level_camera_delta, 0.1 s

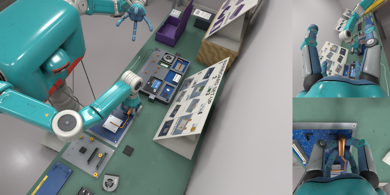R -10 840 475, 1 100 -3, 31 -3 -95, 24, tips 0 -18 122, 21 0 122, 0 20 122, -20 0 122. L -9 551 727, -7 7 -100, -100 -5 7, 126, tips 0 73 123, 73 0 123, 0 -73 123, -73 0 123. Base. Camera 866, 6 84 54, 100 -8 0

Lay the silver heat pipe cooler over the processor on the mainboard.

R497483499500500500501t500500501i497500500m500498499r502500500 L500500500
